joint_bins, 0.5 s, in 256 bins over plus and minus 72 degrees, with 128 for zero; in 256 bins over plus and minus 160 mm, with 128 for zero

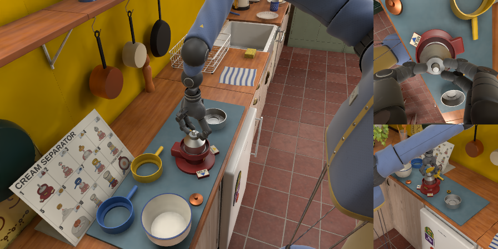R joints 115 25 -127 119 -58 8 -154, 646 -95 1076, 0 0 -100, 89 -46 0, 30, tips 0 -29 159, 15 24 160, -15 22 160. Torso joints 850. Base. Camera 382 686 1819, 27 -72 -64, -95 -31 -5

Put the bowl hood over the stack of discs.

128 128 128 128 128 128 128 58 128 118 132 128 138 131 128 137 131 128 128 128 128
